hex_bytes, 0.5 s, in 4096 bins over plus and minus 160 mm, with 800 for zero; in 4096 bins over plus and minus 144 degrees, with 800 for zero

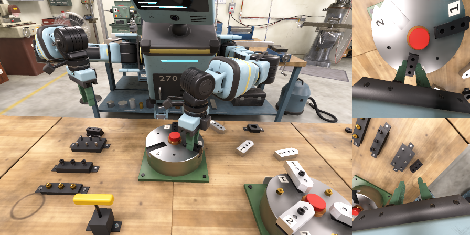R -316 309 589, 0 100 0, -75 0 66, 34. L 58 386 447, 0 100 0, 52 0 86, 24. Base. Camera 480, 1 54 84, 100 -2 0

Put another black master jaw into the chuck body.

80B84B8E78008008CB9538008067B7805803800A58800800800
